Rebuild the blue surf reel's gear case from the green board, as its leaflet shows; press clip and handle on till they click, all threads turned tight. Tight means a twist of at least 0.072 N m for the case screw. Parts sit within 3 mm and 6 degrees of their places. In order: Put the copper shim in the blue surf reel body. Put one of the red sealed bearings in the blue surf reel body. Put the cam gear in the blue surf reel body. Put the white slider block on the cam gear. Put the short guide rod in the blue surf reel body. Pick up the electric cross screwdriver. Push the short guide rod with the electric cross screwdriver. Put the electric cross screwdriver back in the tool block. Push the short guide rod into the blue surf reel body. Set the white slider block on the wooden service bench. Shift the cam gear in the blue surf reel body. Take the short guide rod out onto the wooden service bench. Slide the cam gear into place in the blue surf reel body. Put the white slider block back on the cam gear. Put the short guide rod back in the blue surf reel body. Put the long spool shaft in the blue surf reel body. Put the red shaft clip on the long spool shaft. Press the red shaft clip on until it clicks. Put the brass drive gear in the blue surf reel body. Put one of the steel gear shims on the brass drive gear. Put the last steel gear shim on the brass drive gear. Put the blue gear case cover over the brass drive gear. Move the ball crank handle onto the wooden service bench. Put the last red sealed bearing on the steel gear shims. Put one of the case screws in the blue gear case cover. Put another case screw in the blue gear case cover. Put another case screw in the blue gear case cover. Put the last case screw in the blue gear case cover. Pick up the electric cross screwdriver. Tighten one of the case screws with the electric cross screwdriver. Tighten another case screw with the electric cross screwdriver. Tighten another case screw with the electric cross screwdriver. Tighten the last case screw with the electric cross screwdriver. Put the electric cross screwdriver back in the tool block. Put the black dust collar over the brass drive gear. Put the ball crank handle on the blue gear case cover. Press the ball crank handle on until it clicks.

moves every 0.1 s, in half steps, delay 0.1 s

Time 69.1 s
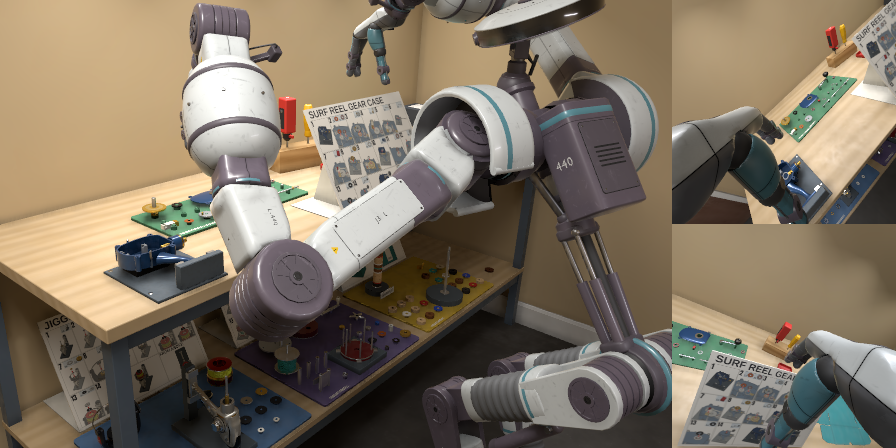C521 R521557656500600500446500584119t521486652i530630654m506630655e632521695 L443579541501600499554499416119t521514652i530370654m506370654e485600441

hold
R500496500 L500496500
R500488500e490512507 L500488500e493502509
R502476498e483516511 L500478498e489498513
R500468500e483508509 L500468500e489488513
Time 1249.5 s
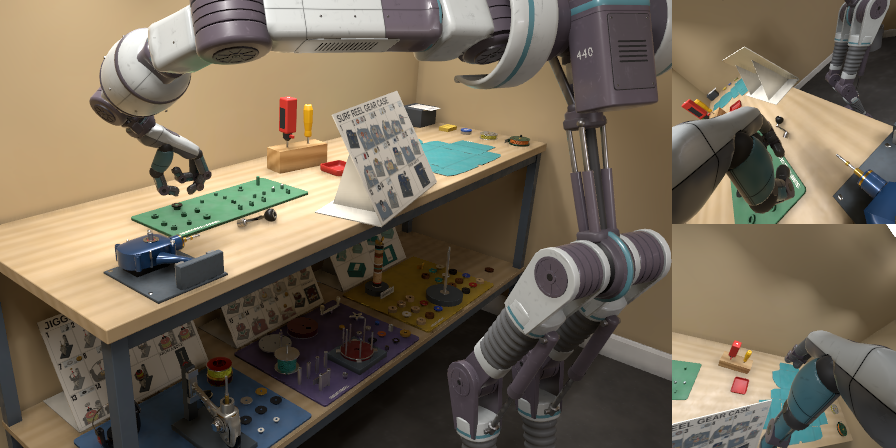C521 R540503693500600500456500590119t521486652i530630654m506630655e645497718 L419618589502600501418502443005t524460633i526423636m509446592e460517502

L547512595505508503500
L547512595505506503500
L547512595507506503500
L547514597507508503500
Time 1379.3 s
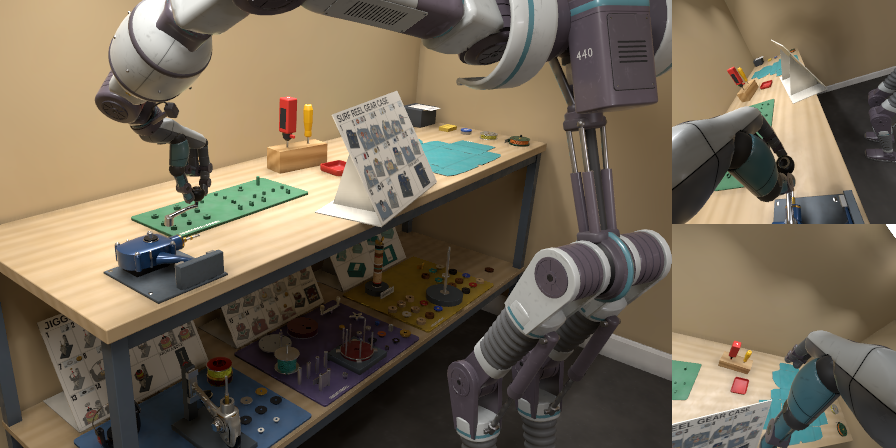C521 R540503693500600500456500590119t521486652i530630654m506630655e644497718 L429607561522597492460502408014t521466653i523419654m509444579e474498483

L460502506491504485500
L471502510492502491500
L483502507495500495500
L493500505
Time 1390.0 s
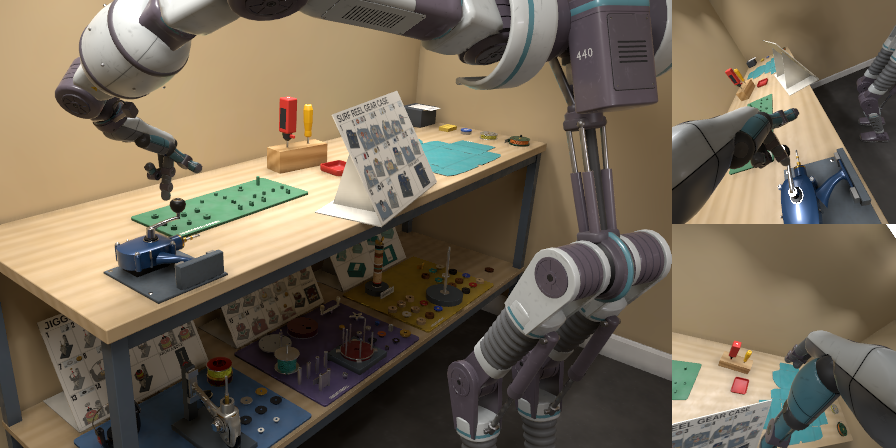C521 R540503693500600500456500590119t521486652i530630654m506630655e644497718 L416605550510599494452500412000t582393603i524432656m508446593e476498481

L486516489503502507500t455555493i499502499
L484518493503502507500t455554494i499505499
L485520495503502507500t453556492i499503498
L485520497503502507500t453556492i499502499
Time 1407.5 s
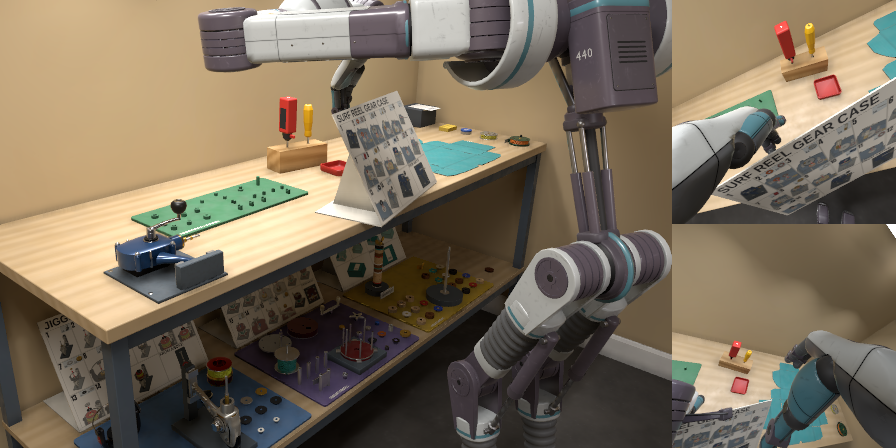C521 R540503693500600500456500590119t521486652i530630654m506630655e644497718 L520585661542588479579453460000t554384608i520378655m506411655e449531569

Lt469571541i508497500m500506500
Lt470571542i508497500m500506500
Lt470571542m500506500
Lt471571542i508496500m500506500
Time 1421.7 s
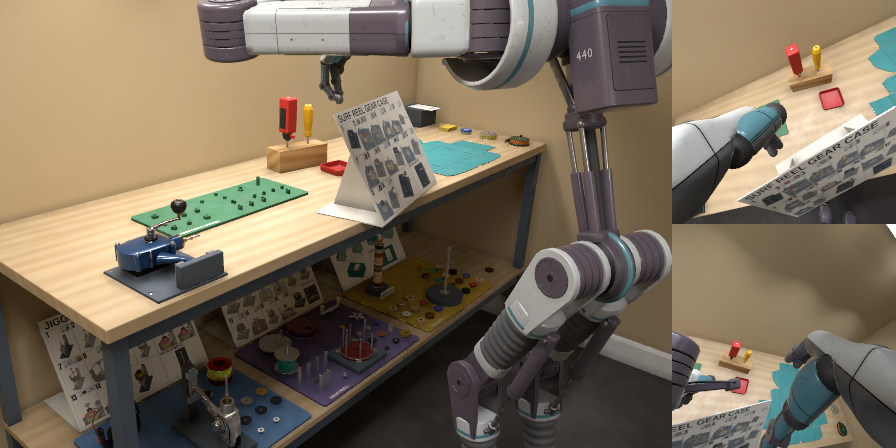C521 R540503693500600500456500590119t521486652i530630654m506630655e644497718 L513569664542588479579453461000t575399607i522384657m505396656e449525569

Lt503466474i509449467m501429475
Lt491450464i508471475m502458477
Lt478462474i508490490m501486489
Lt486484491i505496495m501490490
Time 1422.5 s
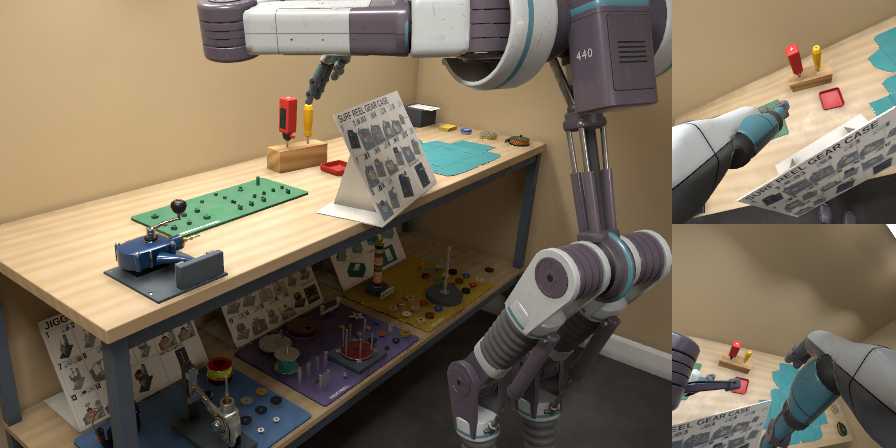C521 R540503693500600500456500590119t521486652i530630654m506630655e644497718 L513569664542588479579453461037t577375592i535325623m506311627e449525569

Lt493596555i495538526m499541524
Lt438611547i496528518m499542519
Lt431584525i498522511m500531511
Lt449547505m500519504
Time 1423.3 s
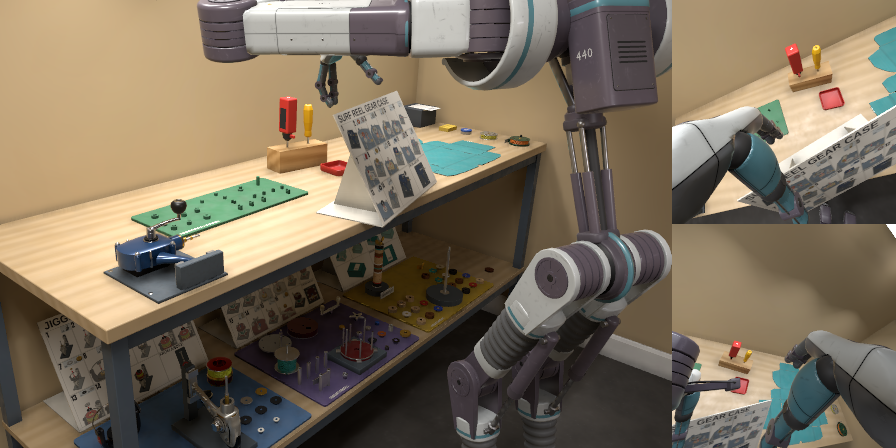C521 R540503693500600500456500590119t521486652i530630654m506630655e644497718 L513569664542588479579453461118t522510653i530373655m506370654e449525569

L480502490t499489500i500511500m500510500
L495510493t500490500m500511500
L505516495i500505499m500511500
L509516496i500507500m500511500
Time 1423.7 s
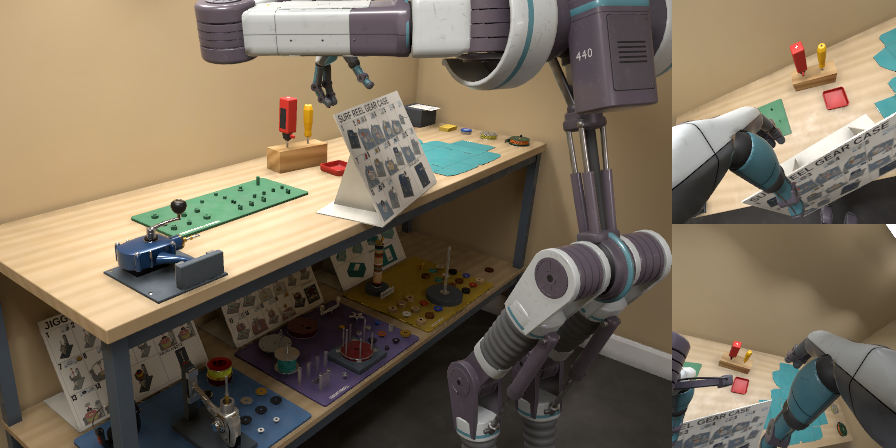C521 R540503692500600500456500590119t521486652i530630654m506630655e644497718 L510570662542588479579453461095t521498656i529384655m506382654e449526566

L509514496t500513498i500509500m500511500e500498498
L507514497i500511500m500511500
L506514497i500511500m500511500
L506514497i500511500m500511500
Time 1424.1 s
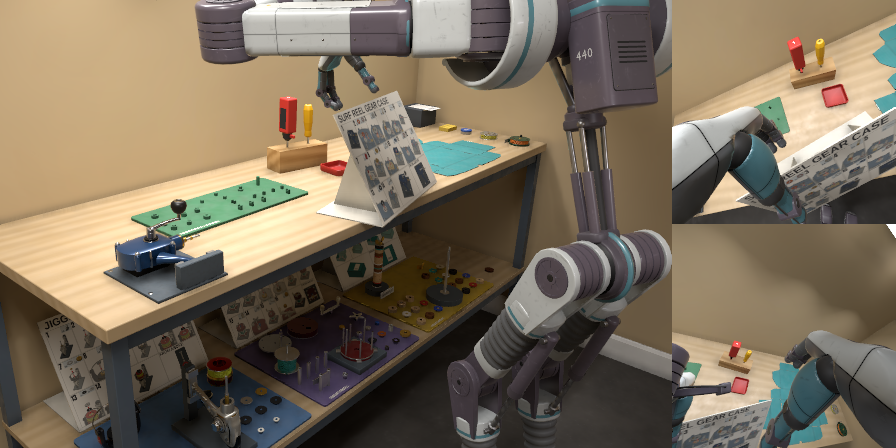C521 R540503693500600500456500590119t521486652i530630654m506630655e644497718 L512574662542588479579453461093t521509653i529395655m506396654e449526565

L506514497i500511500m500511500
L507516497i500511500m500511500
L509518496t500495501i500502500m500501500
L509516496t500481502i500507498m500502499
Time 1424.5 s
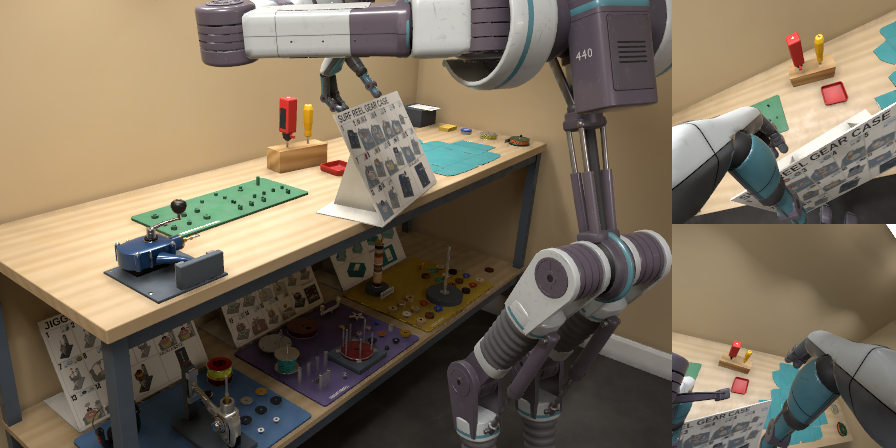C521 R540503693500600500456500590119t521486652i530630654m506630655e644497718 L514577661542588479579453461080t521509653i529409655m506409654e449527565

L507516497t500497500i500503500m500502500
L506514497t500499499i500504500m500505500
L506514497t500501499
L507514497t500494499
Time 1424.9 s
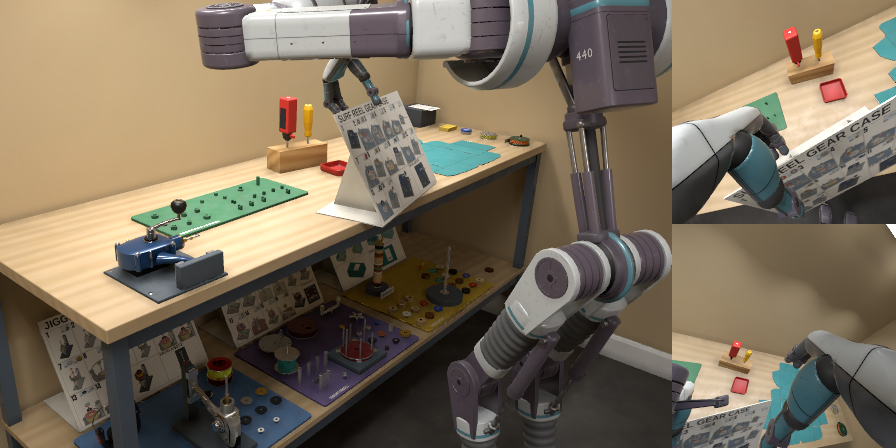C521 R540503693500600500456500590119t521486652i530630654m506630655e644497718 L515580660542588479579453461070t521502654i529413654m506411654e449529565

L507514497t500490499m500501500
L506512497t500490499
L504510497t500490500
L504508499t500490500
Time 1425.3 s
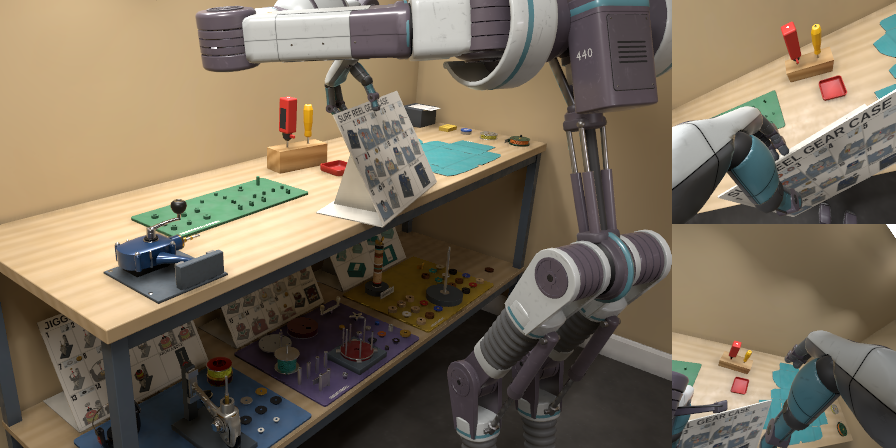C521 R540503693500600500456500590119t521486652i530630654m506630655e644497718 L517583659542588479579453461056t521490653i529413654m506413654e449530565

L502504500t500489500
Lt500488500
Lt500488500
Lt500491499i500506499m500503499
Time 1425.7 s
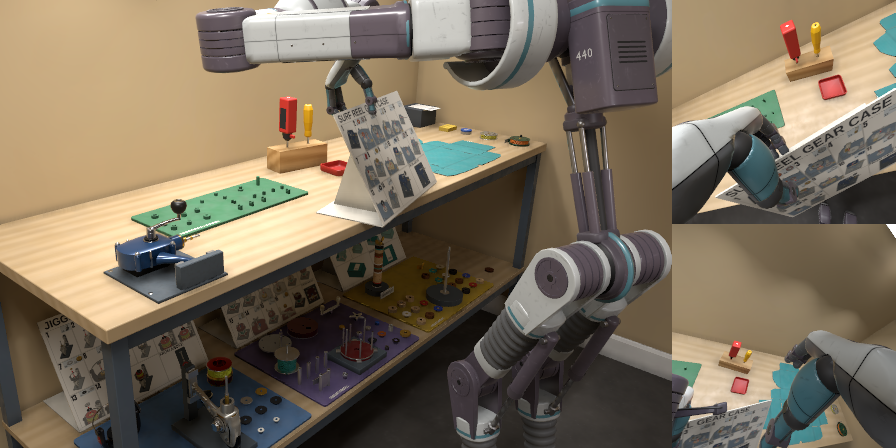C521 R540503693500600500456500590119t521486652i530630654m506630655e644497718 L517584659542588479579453461043t522476653i529413654m506413654e449531565

Lt499500500i501500500m500500501
Lt500500501
Lt500497501i500501501m500503501
Li500504500m500506499
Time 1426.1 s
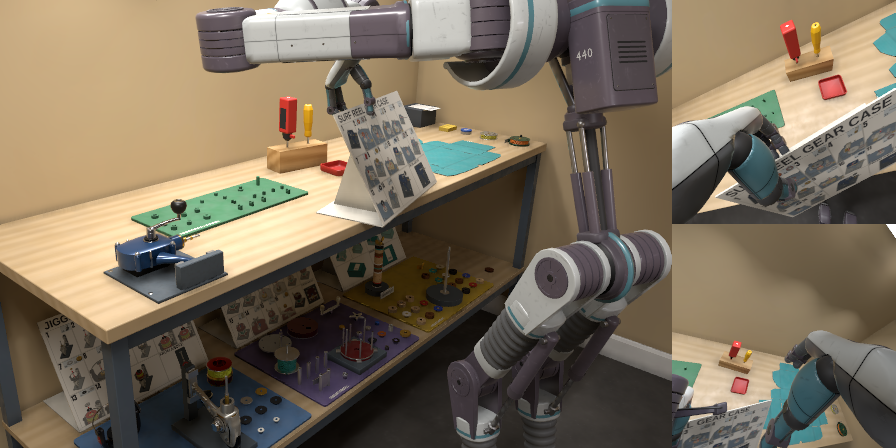C521 R540503693500600500456500590119t521486652i530630654m506630655e644497718 L517584659542588479579453461040t521474653i530414654m506413655e449531565

Lt500493499m500506499
Lt500494500i500506500m500506500
Lt500495500
Lt500496500i500504500m500505500
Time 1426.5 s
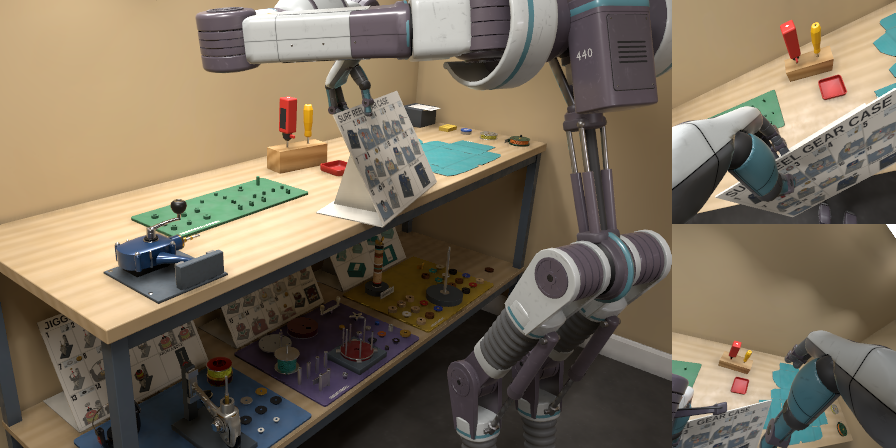C521 R540503693500600500456500590119t521486652i530630654m506630655e644497718 L517584659542588479579453461026t522466653i530420655m506421655e449531565

Lt500495500i500505500m500506500
Lt500495500i500505500
Lt500495500i500505500m500505500
Lt500495500i500506500m500506500
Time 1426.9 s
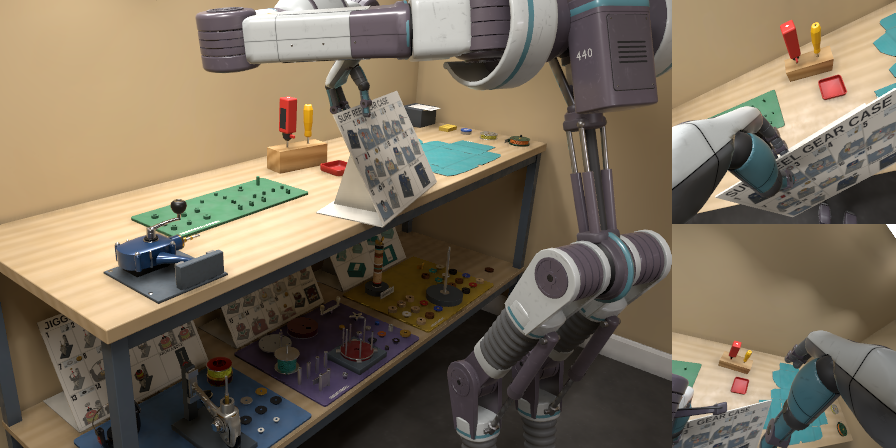C521 R540503693500600500456500590119t521486652i530630654m506630655e644497718 L517584659542588479579453461015t522461653i530426655m506427655e449531565

Lt499495500i500505500m500506500
Lt499495500i500506500m500506500
Lt500495500i500506500m500502500
Lt500495500m500500499
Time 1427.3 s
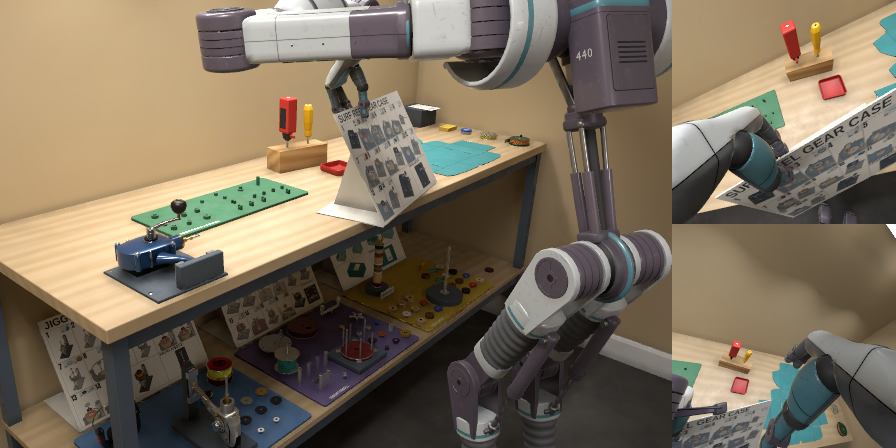C521 R540503693500600500456500590119t521486652i530630654m506630655e644497718 L517584659542588479579453461003t521455653i530432655m506433655e449531565

Lt500498499i500502499m500502499
Lt501486495i499510496m500507497
Lt503474489i499518492m501511495
Lt504466485i499523489m501513494
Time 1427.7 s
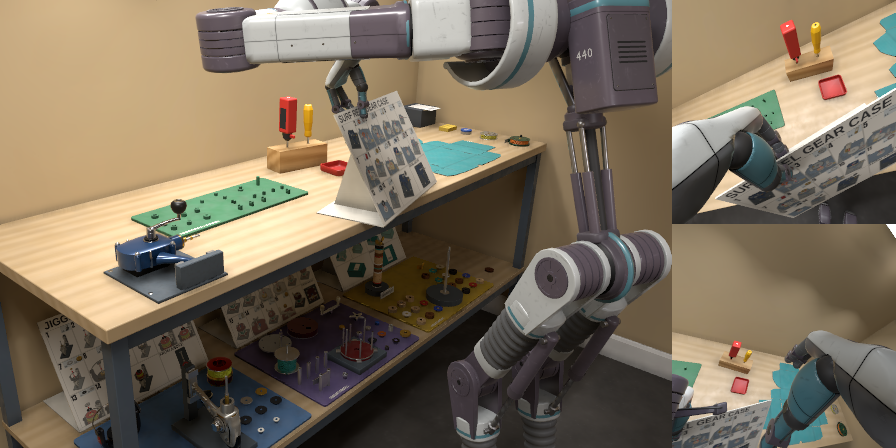C521 R540503693500600500456500590119t521486652i530630654m506630655e644497718 L517584659542588479579453461000t521453653i529435655m505434654e449531565

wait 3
L496498501
L493498503500502500500
L487500507500508500500
L481500508500510500500
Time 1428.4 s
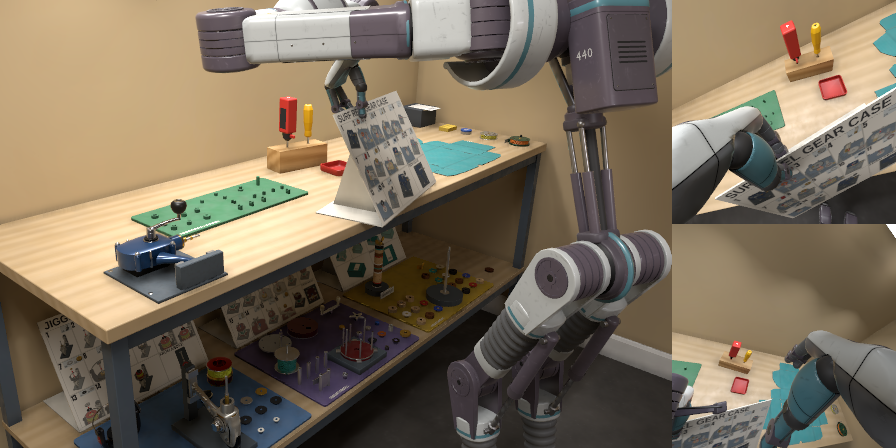C521 R540503693500600500456500590119t521486652i530630654m506630655e644497718 L516584659542588479579453461000t521452653i529435654m505435654e449531565

L475498509500512500500
L472498512500514500500
L472498512500514500500
L472500512500514500500
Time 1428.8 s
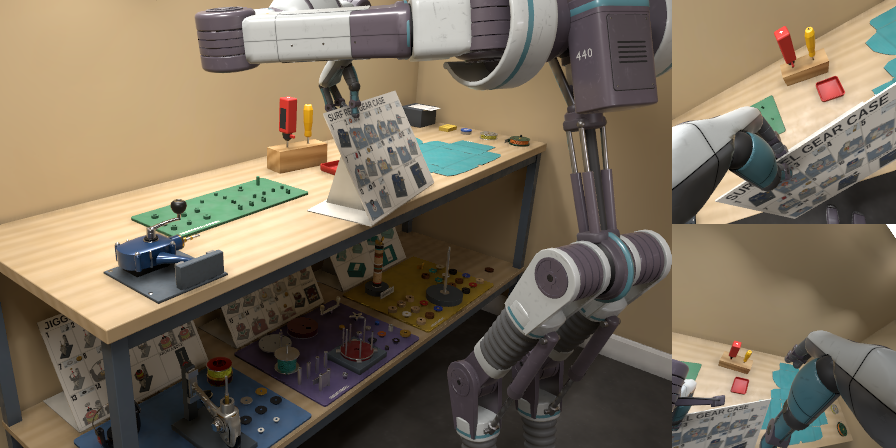C521 R540503693500600500456500590119t521486652i530630654m506630655e644497718 L510584662539588474574453453000t521452653i529435654m505435654e449530564

L476500511502514500500
L478498510502512500500e498492492
L485498505500508500500
L491498504500504500500
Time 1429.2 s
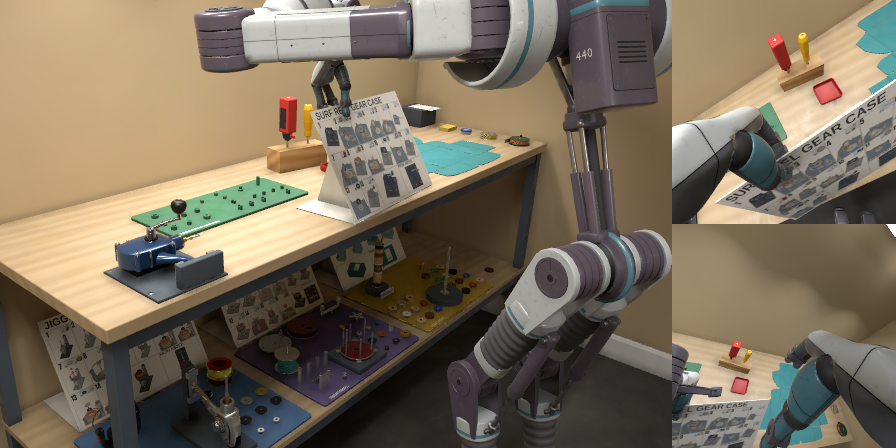C521 R540503693500600500456500590119t521486652i530630654m506630655e644497718 L506584664537588471570453446000t521452653i529435654m505435654e449530563

L496502501500502500500
L498500500t503475490i500517493m501508496
Lt501491497i500506498m500503499
Lt500501500i500499500m500499500
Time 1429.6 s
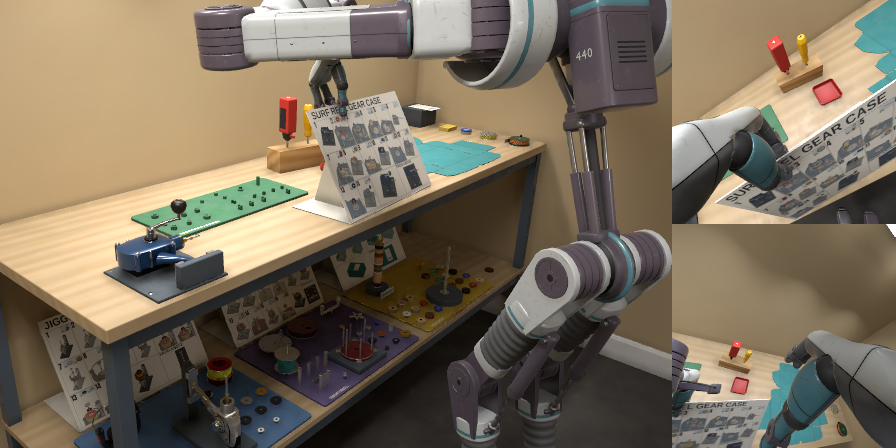C521 R540503693500600500456500590119t521486652i530630654m506630655e644497718 L504584664537588471569453445000t521452653i529434655m505435655e449529562

hold
Lt500501500
Li500500499m500499500
Lt500502500i500498500m500497500
Lt500507500i500492500m500490500
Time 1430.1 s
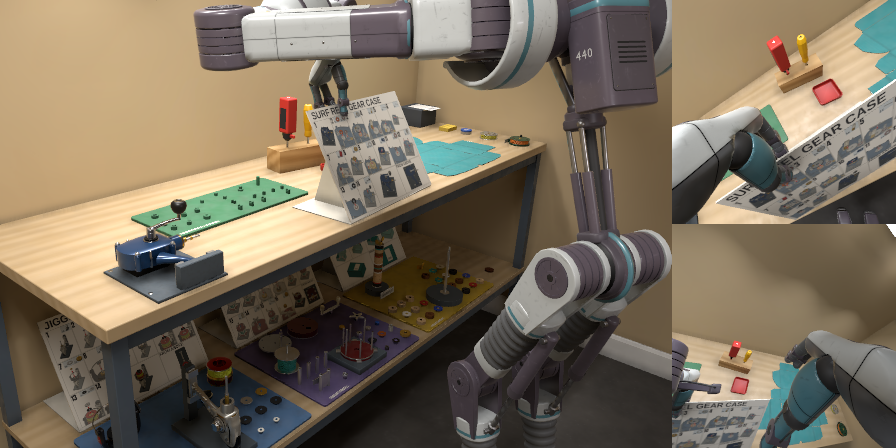C521 R540503693500600500456500590119t521486652i530630654m506630655e644497718 L504584664537588471569453445002t521455653i529433654m505433655e449529562

Lt500510500i500487500m500488500
Lt500511500i500487500m501488500
Lt500511500i501489500m501489500
Lt500511500i501490500m500490500
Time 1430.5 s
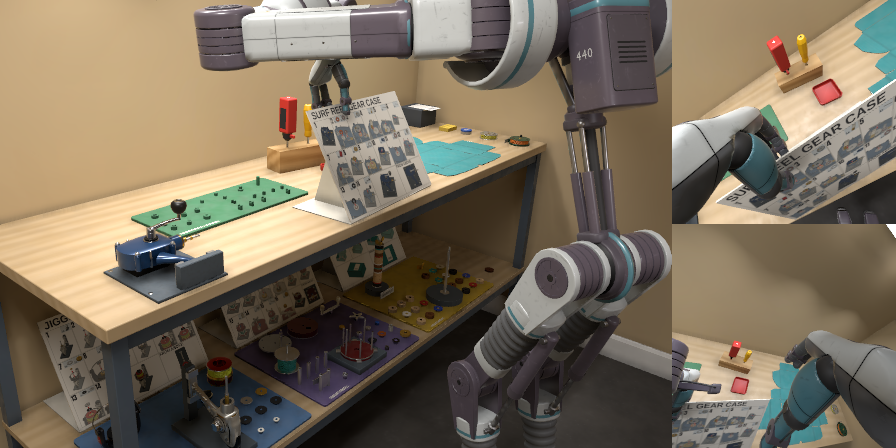C521 R540503693500600500456500590119t521486652i530630654m506630655e644497718 L504584664537588471569453445025t521465653i529420654m506420655e449529562

Lt501511500i501490500m500489500
Li500492500m500492500
Li500495500
Lt500501500
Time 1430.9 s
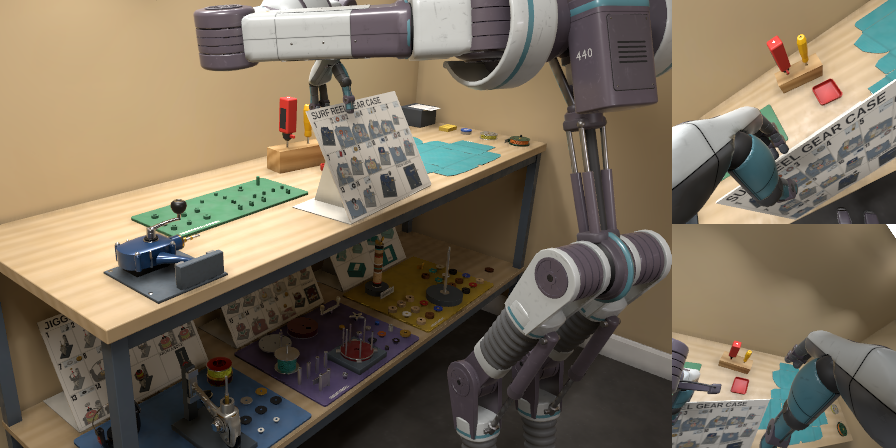C521 R540503693500600500456500590119t521486652i530630654m506630655e644497718 L504584664537588470569453445049t522477653i530408655m506407655e449529562

hold
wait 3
L495488505t500503500i500497500m500497500
L488472510t500506500i500493500m500493500
L481450516t500510500i500490500m500490500
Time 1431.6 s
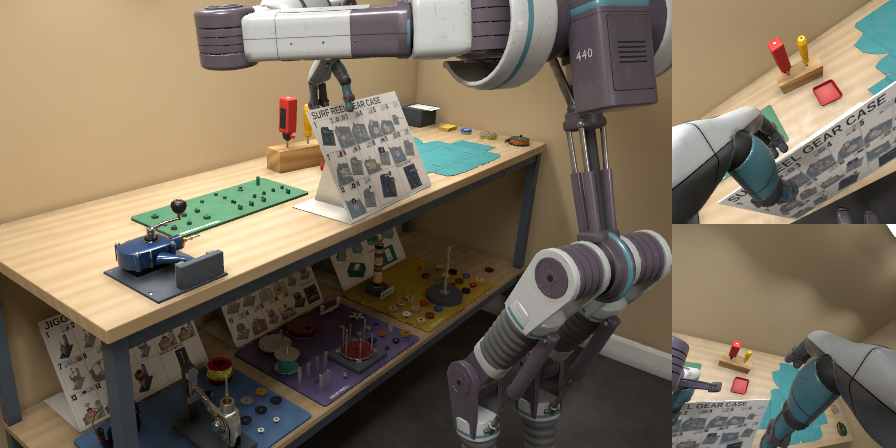C521 R540503693500600500456500590119t521486652i530630654m506630655e644497718 L504582665537588470569453445052t522478653i530406655m506406655e449529563

L474436521t500510500i500490500m500490500
L470428524
L472432524e502472520
L476438521
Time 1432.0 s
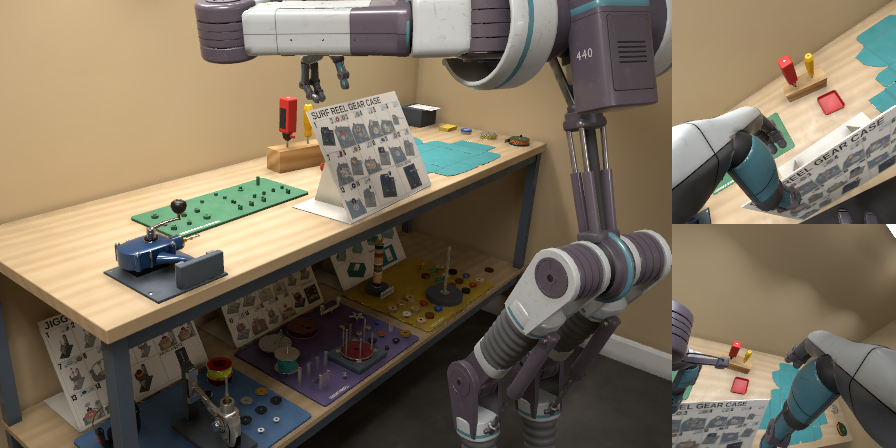C521 R540503693500600500456500590119t521486652i530630654m506630655e644497718 L498568669537588471569453445073t521488653i530395655m506395655e449526565

L481450516
L489474508
L495488505
hold
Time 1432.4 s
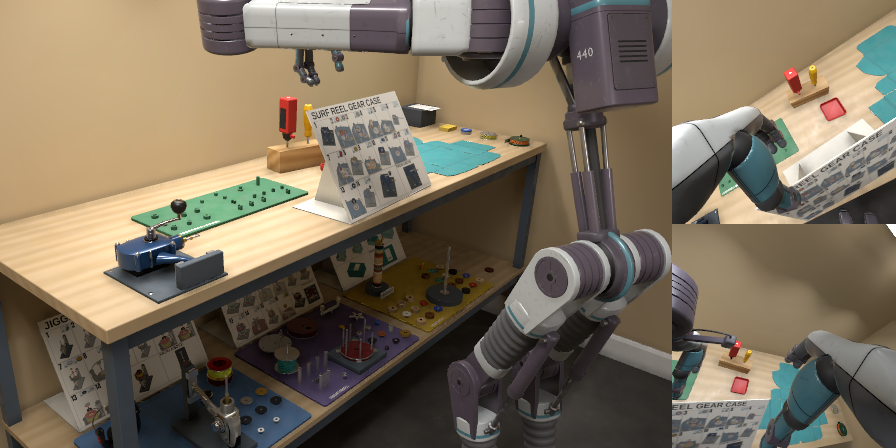C521 R540503693500600500456500590119t521486652i530630654m506630655e645497718 L495560672537588470569453445074t521489653i530395655m506395655e449522568

hold
hold
hold
hold
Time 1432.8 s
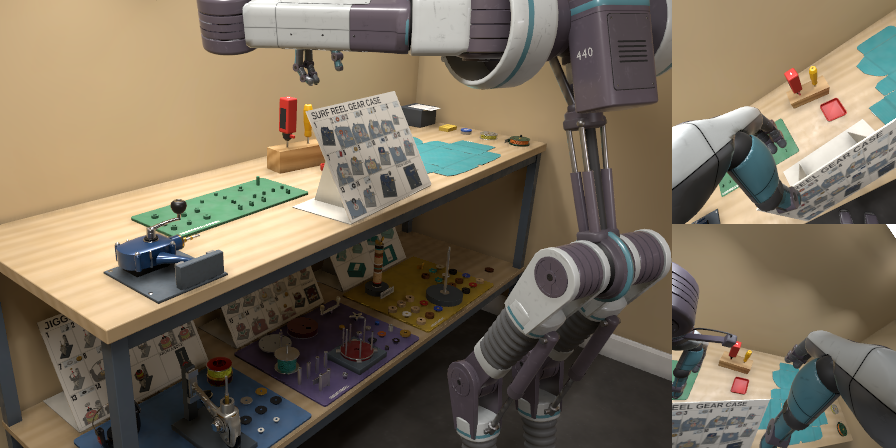C521 R540503693500600500456500590119t521486652i530630654m506630655e645497718 L494560672537588470569453445074t521489653i530395655m506395655e449521568

hold
hold
hold
hold
